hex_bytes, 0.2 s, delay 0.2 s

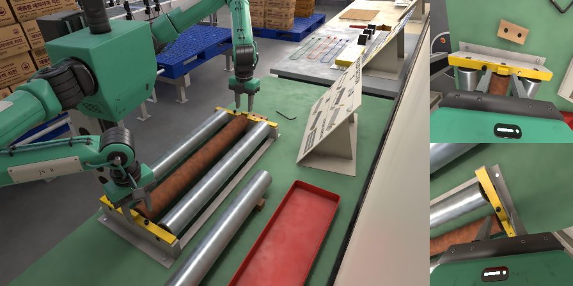R -229 566 482, 0 100 0, -74 0 -67, 44. L 82 566 998, 0 100 1, 82 0 -57, 44. Base. Camera 1517, -4 59 80, 100 6 0

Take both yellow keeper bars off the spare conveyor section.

7A18608037FC7FFD1D9878017FA7FD800800800996800800800
